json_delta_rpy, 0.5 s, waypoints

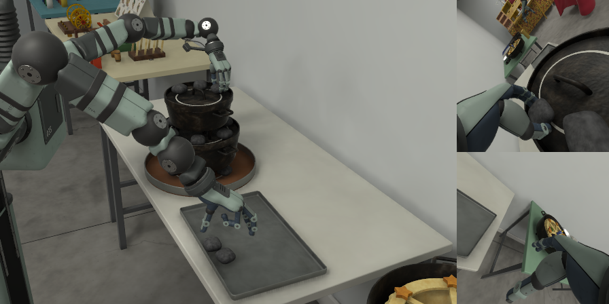R 571 -298 1024, 0 -1 -100, 100 0 0, 81, tips 12 -10 103, 20 88 105, 5 89 105, -9 34 56. L 522 500 1033, 0 0 -100, -51 86 0, 41, tips 13 -10 104, 20 -64 105, 5 -64 105, -8 -35 48. Base. Camera 594 -1208 1675, -2 89 -46, 100 2 0

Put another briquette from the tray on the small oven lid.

{"right": {"position": {"x": 0.4, "y": 1.1, "z": 0.3}, "thumb": {"thumb_x": 0.0, "thumb_y": -0.2, "thumb_z": 0.1}, "index": {"index_x": 0.0, "index_y": 1.1, "index_z": -0.4}, "middle": {"middle_x": -0.1, "middle_y": 0.2, "middle_z": 0.0}, "ring": {"ring_x": 0.0, "ring_y": 0.0, "ring_z": -0.6}}, "left": {"position": {"x": 12.4, "y": -3.0, "z": 33.6}, "rotation": {"roll": -0.1, "pitch": -0.3, "yaw": 2.9}, "grip": 0.82, "thumb": {"thumb_x": 0.0, "thumb_y": 11.6, "thumb_z": 0.0}, "index": {"index_x": 0.1, "index_y": -14.4, "index_z": 0.0}, "middle": {"middle_x": 0.0, "middle_y": -15.4, "middle_z": 0.5}, "ring": {"ring_x": 0.0, "ring_y": 1.1, "ring_z": 4.8}}, "base": {"forward": 0.1, "left": 0.3, "turn_left": 0.0}}
